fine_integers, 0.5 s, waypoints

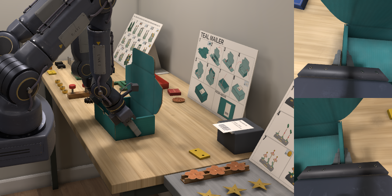R 461 -40 22, 55 4 -84, 7 -100 0, 9. L 447 186 22, 55 3 -83, 6 -100 0, 13. Base. Camera 5 -1393 640, 33 89 -33, 94 -34 0
46111,-4009,2209,-29854,-1015,-8949,898,44686,18610,2184,-29928,-993,-9024,1315,0,0,0

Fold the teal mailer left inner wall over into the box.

46254,-3989,2112,-29861,-1016,-8930,30,44786,18618,2017,-29993,-1000,-8873,1290,-1,9,3
